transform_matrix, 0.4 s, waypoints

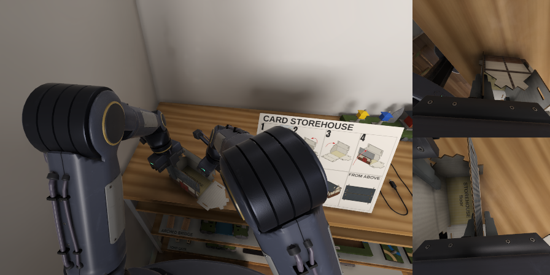R 455 49 59, 17 23 -96, 85 -53 2, 14. L 421 161 60, -16 -25 -96, 85 -53 -1, 2. Base. Camera 53 9 654, 69 7 -72, 11 -99 0
right matrix: 0.497 0.850 0.173 0.455 0.818 -0.526 0.234 0.049 0.290 0.025 -0.957 0.059; gripper: 0.014
left matrix: 0.505 0.847 -0.164 0.421 0.811 -0.531 -0.246 0.161 -0.296 -0.009 -0.955 0.060; gripper: 0.002
base: 0.000 0.000 0.000

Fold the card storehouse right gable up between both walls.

right matrix: 0.495 0.851 0.173 0.425 0.819 -0.524 0.235 0.002 0.291 0.025 -0.956 0.061
left matrix: 0.504 0.848 -0.164 0.421 0.812 -0.530 -0.244 0.161 -0.294 -0.011 -0.956 0.060; gripper: 0.000
